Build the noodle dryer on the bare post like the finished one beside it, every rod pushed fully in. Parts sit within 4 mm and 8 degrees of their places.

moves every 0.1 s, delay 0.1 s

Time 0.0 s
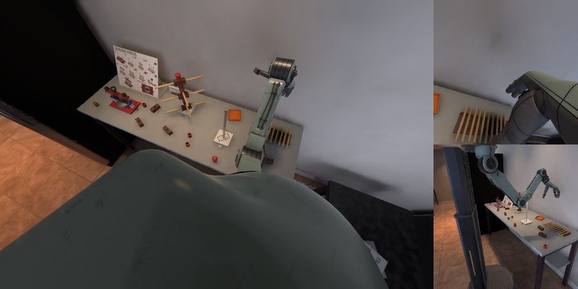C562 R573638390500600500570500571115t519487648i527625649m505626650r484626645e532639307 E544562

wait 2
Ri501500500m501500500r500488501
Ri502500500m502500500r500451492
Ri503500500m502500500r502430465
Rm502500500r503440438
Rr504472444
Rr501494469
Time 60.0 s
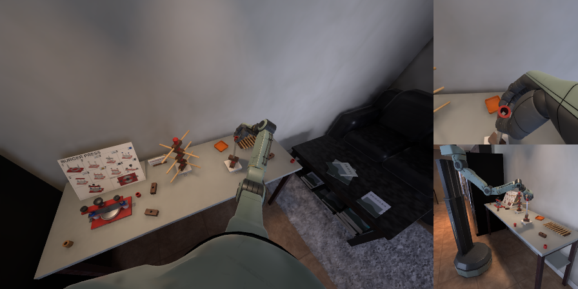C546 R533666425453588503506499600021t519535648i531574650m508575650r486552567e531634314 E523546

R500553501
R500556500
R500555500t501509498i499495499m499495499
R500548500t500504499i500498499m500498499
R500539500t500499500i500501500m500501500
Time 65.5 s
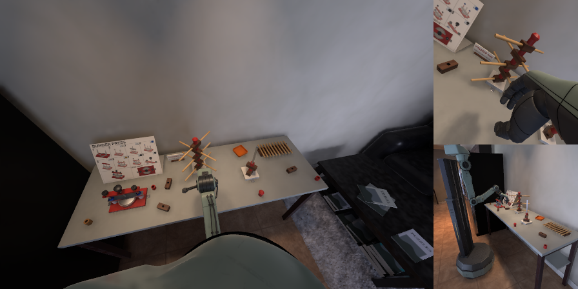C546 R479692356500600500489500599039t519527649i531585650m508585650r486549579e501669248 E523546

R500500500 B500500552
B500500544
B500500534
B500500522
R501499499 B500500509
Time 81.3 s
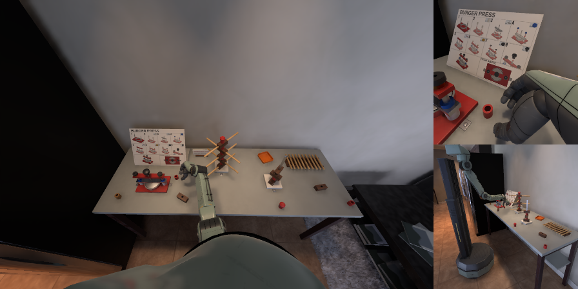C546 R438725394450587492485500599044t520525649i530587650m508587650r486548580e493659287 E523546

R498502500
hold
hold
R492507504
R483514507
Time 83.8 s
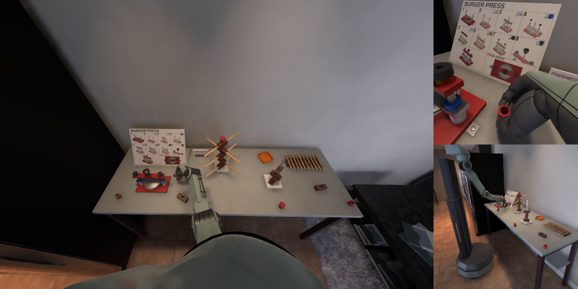C546 R430732395452588494484498599021t519536649i530576650m508577650r486548574e488655293 E523546

R527485477504498497500t501511498i500495499r500501497
R529485475505498496500t501513497m499493498r500501497
R532481476505499496500r500501497
R536477476505500496500i499494498
R541471479505501497500r500501498
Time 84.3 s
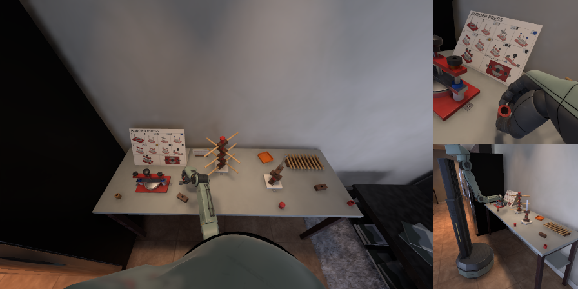C546 R446722382459591502482490598021t519536649i531576650m508576650r486550569e497665271 E523546

R545467483504502497500
R548464489504505497500r500502499
R550463496503507497500
R552464501502508498500
R552465505502509499500
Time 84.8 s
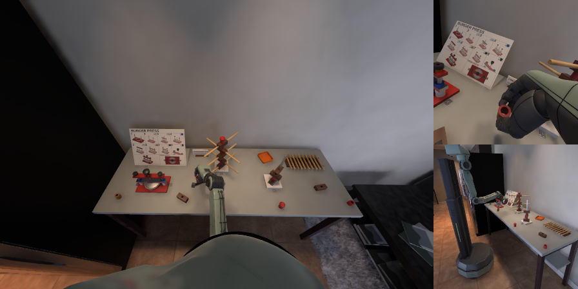C546 R472703376465593513490483598020t519536649i531576650m508576650r486552567e502668255 E523546

R553466507502509499500
R555467508502510500500
R556468509501511500500
R557469509500511500500
R558471509501511500500
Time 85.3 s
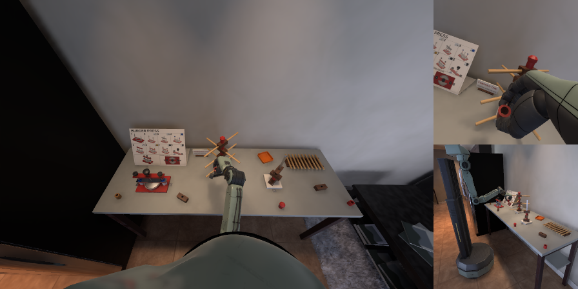C546 R502685379468592522509480598020t519536649i531576650m508576650r486552567e505668257 E523546

R559473508501512500500
R560473507500512501500
R560474505499511501500
R561477505499511501500
R561479505499511501500
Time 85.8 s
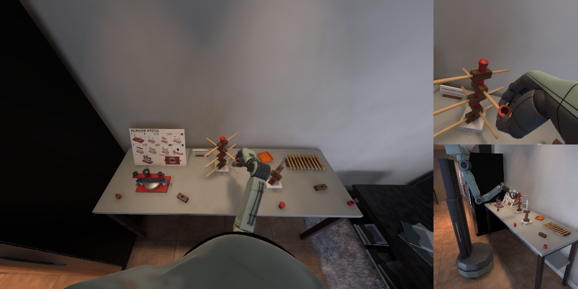C546 R538670383471591529532480593020t519536649i531576650m508576650r486552567e516665269 E523546

R562479504498511502500t502510498i499495499m500495498
R562481504498511503500t502511497m500494497
R563483504497510503500i499494498
R563485504496510503500t501512497
R563485505496510504500
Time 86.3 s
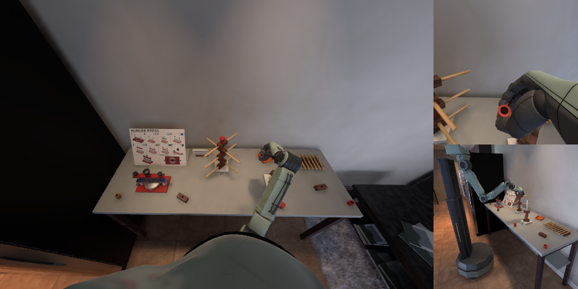C546 R569661385471591530548487586021t520536649i531576650m508576649r486552567e528659279 E523546

R562486505496510505500
R557488503496509505500
R548490502497507505500
R534496501498505504500
R519503500498503502500
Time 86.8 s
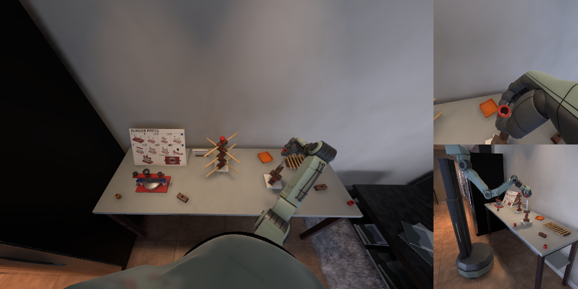C546 R599654386466589529562498579020t520536649i531575650m508576649r486552567e548646289 E523546

R508505500499502500500
Rt500508498i499496499m500496499
hold
hold
R500501500500500499500
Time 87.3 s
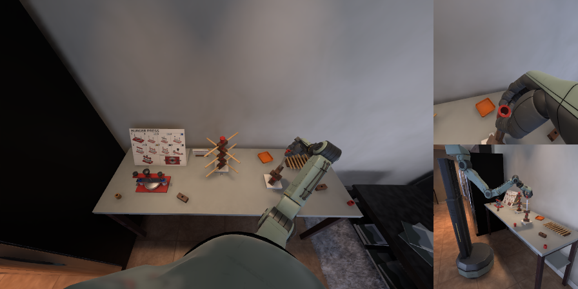C546 R602656386466590528564500577021t520536649i531576650m508576650r486552567e551644290 E523546

R500505501500500497500
R499509502501500495500
R499508501501500496500
R499505500
R500506500
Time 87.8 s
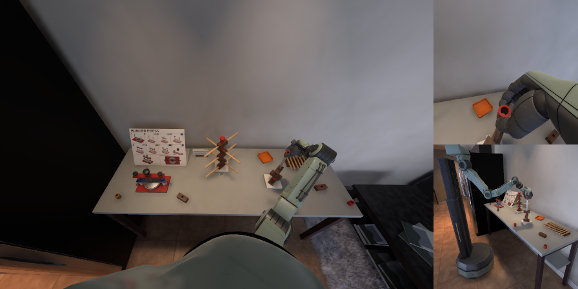C546 R602659387471591529564496577021t520536649i531576650m508576650r486552567e549646289 E523546

R500508500
R500509500
R500510500
R500507500
hold
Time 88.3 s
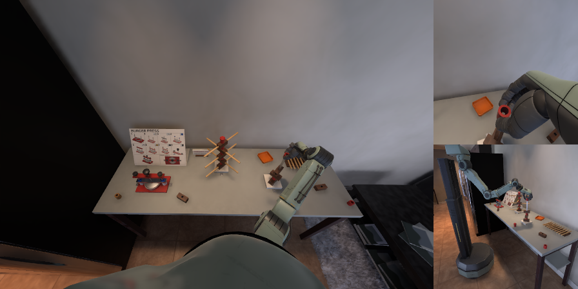C546 R602664387471591529564496577021t520536649i531576650m508576650r486552567e548647288 E523546

hold
R500514500
R500529500
R500543500
R500549500t500506498i499497499m500497498
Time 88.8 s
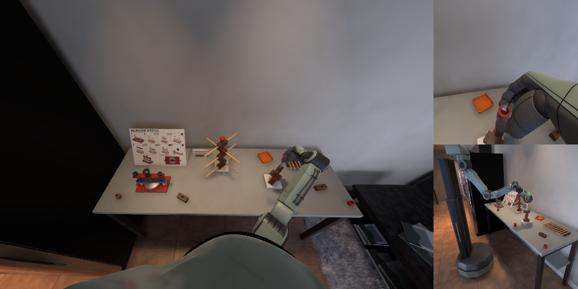C546 R602672387470591529563496577021t520536649i531576650m508576650r486552567e546649286 E523546

R500548499t500502500i500499500m500499500
R500539499t500499500i500501500m500501500
R500527500
R500517500i500501500m500501500
R500507500t500499500i500501500m500501500
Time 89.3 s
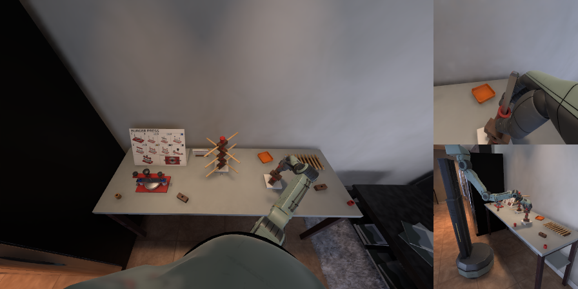C546 R602694387470591529563496577024t519534649i531577650m508577650r486552567e543652283 E523546

R500502499t500497500i500503500m500503500
Rt500493500i500507500m500507500r500498503
Ri500507500m500508500r500497507
Rr500497508
Rt500501500i500499500m501500500r500498508
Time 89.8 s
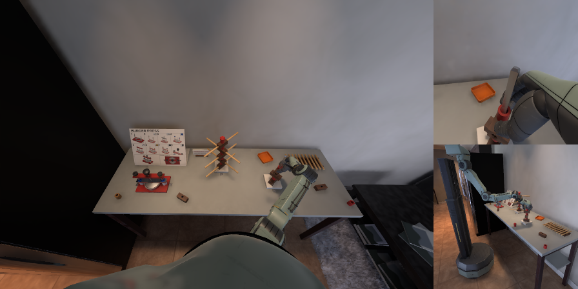C546 R603694386471591529564496577039t519527649i531585650m508585650r486549574e543652283 E523546

R503494498t500498500i500502500m500501500
R509486493500500499500t500496500i500504500m500503500r500500504
R508476495499499498500
R499466502499497496500
R489459509499497494500
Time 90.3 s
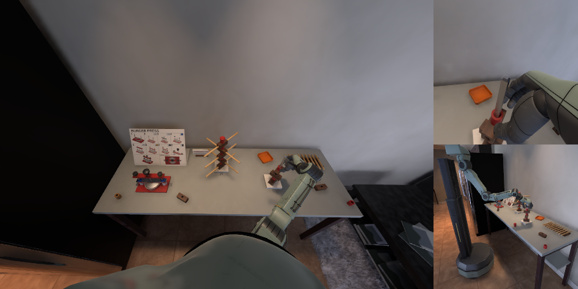C546 R605687385472592528563495578045t519524649i531588650m508588650r486548580e544651283 E523546

R480456514498497494500
R471455516497498494500
R464457515498499494500
R455465512498500495500
R446475509497501497500
